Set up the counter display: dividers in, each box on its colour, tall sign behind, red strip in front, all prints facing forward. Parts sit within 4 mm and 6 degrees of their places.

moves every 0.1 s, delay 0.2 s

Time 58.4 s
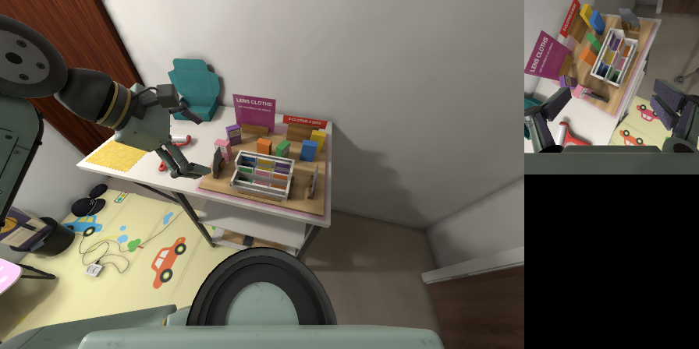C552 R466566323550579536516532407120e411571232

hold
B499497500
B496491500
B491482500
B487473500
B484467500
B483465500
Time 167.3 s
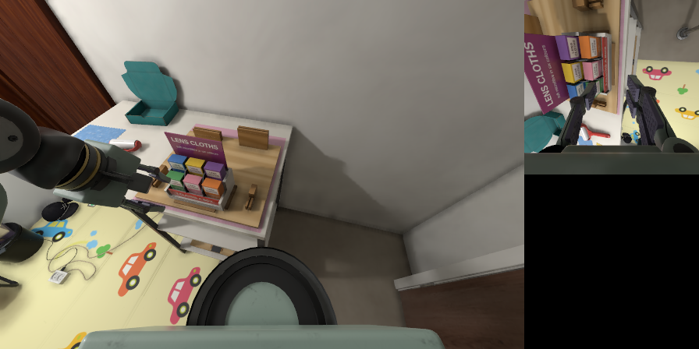C552 R443580301509593536476537410050e417578211

hold
hold
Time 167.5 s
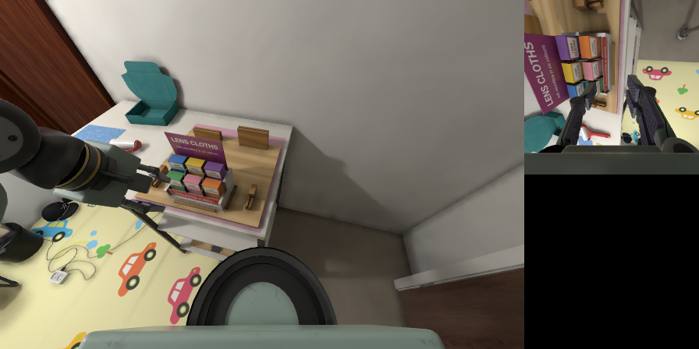C552 R443580301509593536476537410050e417578211

done
